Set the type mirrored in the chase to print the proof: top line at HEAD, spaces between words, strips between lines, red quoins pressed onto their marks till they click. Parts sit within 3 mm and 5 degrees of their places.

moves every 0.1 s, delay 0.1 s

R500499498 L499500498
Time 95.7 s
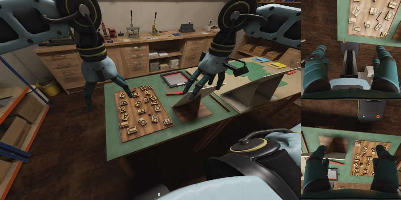C544 R548558325500600500409500458112t519434631i519566631m481566631r481434631e605519277 L463556311500600500591500542112t519566631i519434631m481434631r481566631e412515256

L498499498
L494499498500499499500
L486497497500498497500
L475496496500497495500
L463495494499496493500
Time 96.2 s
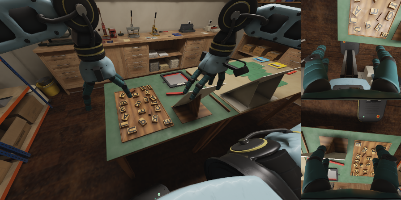C544 R548558325500600500409500458112t519434631i519566631m481566631r481434631e605519277 L462556311501600500590499543112t519566631i519434631m481434631r481566631e410515255

L452495491499494491500e462516480
L442496486499493489500e455521473
L432498481499491488500e451526465
L424501474499490487500e450530455
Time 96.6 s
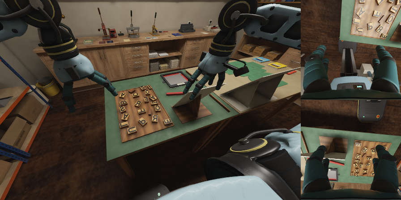C544 R548558325500600500409500458112t519434631i519566631m481566631r481434631e606519277 L448554309511599499587491548112t519566631i519434631m481434631r481566631e398519249

L419505467500488487500e451534445
L416510458500487487500e455537436
L416515449500486488500e462538428
L419518440500484489500e471537421
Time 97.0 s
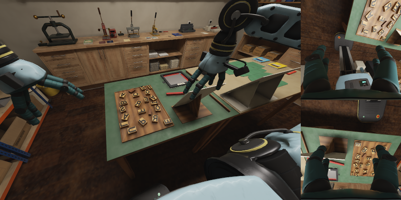C544 R548558325500600500409500458112t519434631i519566631m481566631r481434631e606519277 L423555299526597502578478559112t519566631i519434631m481434631r481566631e382530232

L424521432500483490500e481538416
R500500499 L431523425499483492500
L440524420498483494500
L450523418497482496500
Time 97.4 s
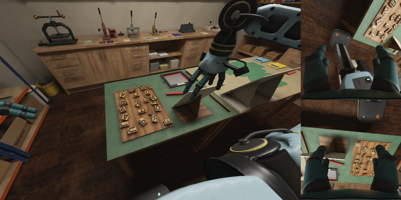C544 R548558325500600500409500458112t519434631i519566631m481566631r481434631e606519277 L398562279537592509562468572112t519566631i519434631m481434631r481566631e374543204

L461521418497483497500
L471519421496484498500
L480516426496485499500e532511437
Re499498500 L487513433495487500500e534505446
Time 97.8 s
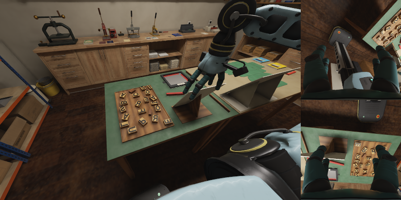C544 R548558326500600500409500458112t519434631i519566631m481566631r481434631e606519278 L383570253539591515545467583112t519566631i519434631m481434631r481566631e380551177

L493510442495488501500e532501455
L497507452495491501500e528500465
L500504463496493501500e523500475
L501502475497495500500e516499483
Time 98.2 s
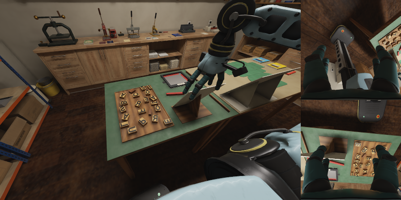C544 R548558326500600500409500458112t519434631i519566631m481566631r481434631e606519278 L379574233537592517532471590112t519566631i519434631m481434631r481566631e391552161

L501502486498497500500e509499491
L500501493e503499496
Le501499499
hold
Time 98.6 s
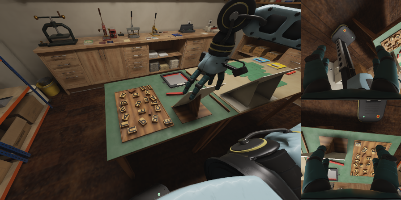C544 R548558326500600500409500458112t519434631i519566631m481566631r481434631e606519278 L379574227536592516528473592112t519566631i519434631m481434631r481566631e396552157

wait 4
L502499499
hold
hold
hold
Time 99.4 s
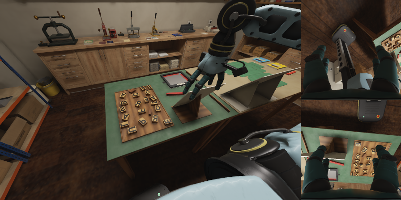C544 R548558326500600500409500458112t519434631i519566631m481566631r481434631e606519278 L379574226536592516528473592112t519566631i519434631m481434631r481566631e396552156

R501499499t500506500i500494500m500494500r500506500
R501498499t500512500i500488500m500488500r500512500
Rt500512500
Rt500511500i500489500m500489500r500511500
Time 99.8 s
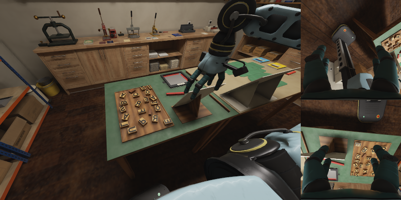C544 R548558326500600500409500458099t519443631i519558632m481558632r481442632e606519278 L379574226536592516528473592112t519566631i519434631m481434631r481566631e396552156

Rt500511500i500489500m500489500r500511500
Rt500511500i500489500m500489500r500511500
Rt500511500i500489500m500489500r500511500
Rt500511500i500490500m500490500r500510500
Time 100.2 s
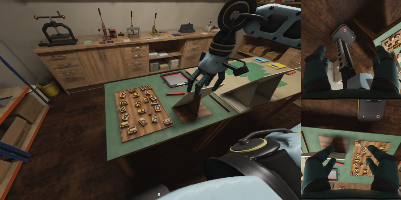C544 R548558326500600500409500458073t519456631i519546632m481546632r481454632e606519278 L379574226536592516528473592112t519566631i519434631m481434631r481566631e396552156

Rt500511500i500489500m500489500r500511500
Rt500512500i500489500m500489500r500511500
R501499499t500512500i500489500m500489500r500511500
Rt500513499i500488499m500488499r500512499
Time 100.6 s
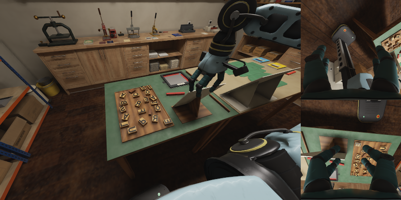C544 R548558326500600500409500458047t519470632i519534632m481534632r481466632e606519278 L379574226536592516528473592112t519566631i519434631m481434631r481566631e396552156

Rt500508499i500487499m500487499r500513499
Rt500506500i500488500m500488500r500512500
Rt500504500i500495500m500495500r500505500
Rt500501500i500498500m500498500r500502500
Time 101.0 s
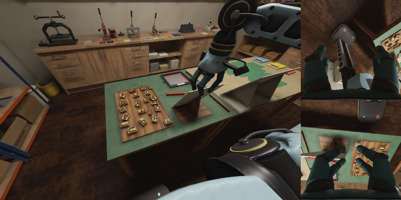C544 R548558325500600500409500458023t519481631i519520631m481520631r481480631e606519278 L379574226536592516528473592112t519566631i519434631m481434631r481566631e396552156

Rt500508497i500488496m500488496r500512496
R501498499t500504499i500492498m500492498r500508498 L501497500
R501492499t500510497i500484494m500484494r500516494e500493500 L501492500e500492500
R501483499t500496502i500504502m500504502r500496502e500484500 L501483500e500483500
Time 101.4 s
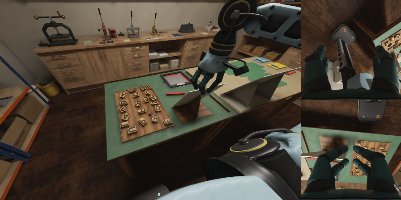C544 R548558325500600500409500458009t519487629i519512629m481512629r481488629e606519277 L379574226536592516528473592112t519566631i519434631m481434631r481566631e396552156

R501474500t500495502e500475500 L500474499e500475500
R501467500e499470500 L500467499e499471501
R501466499e499469500 L500466499e499471501
R500468499e499470500 L501468499e499471501
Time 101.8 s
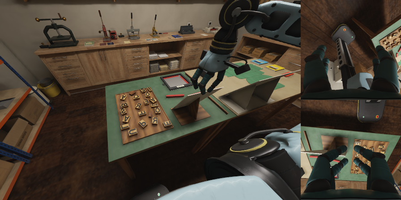C544 R548556326500600500409500458016t519483631i519515631m481515631r481485631e606520277 L379573226536592516528473592112t519566631i519434631m481434631r481566631e395553157

R500472499e500472500 L501471499e500472500
R500473500i500501500m500501500r500499500e500473500 L501473499e500472500
R501477500e501475500 L501477500e501473499
R501484499e502481501 L501484500e502478498
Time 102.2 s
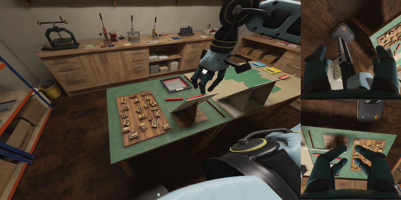C544 R548556325500600500409500458017t519483631i519517631m481517631r481483631e605519277 L379572226536592516528473592112t519566631i519434631m481434631r481566631e395553157

hold
hold
hold
hold
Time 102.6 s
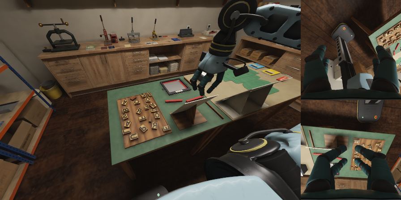C544 R548558325500600500409500458018t519483631i519517631m481517631r481483631e606519278 L379575226536592516528473592112t519566631i519434631m481434631r481566631e396552156

B500499500
B500491500
B501477499
B502462498
L508496503 B502451498
